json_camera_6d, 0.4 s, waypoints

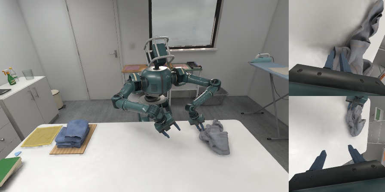R 174 220 868, 60 65 46, 78 -60 -17, 70. L 453 265 1137, 51 83 25, 79 -33 -52, 19. Base. Camera 803, -4 -89 -46
{"right": {"position": [0.174, 0.220, 0.868], "rotation": [-0.168, -0.459, 0.873, 0.780, -0.603, -0.167], "gripper": 0.070}, "left": {"position": [0.453, 0.265, 1.137], "rotation": [0.345, -0.457, 0.820, 0.789, -0.332, -0.517], "gripper": 0.019}, "base": [0.000, 0.000, 0.000]}

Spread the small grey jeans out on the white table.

{"right": {"position": [0.174, 0.219, 0.867], "rotation": [-0.168, -0.459, 0.873, 0.780, -0.603, -0.167], "gripper": 0.070}, "left": {"position": [0.457, 0.267, 1.137], "rotation": [0.334, -0.457, 0.824, 0.795, -0.333, -0.507], "gripper": 0.008}, "base": [0.000, 0.000, 0.000]}
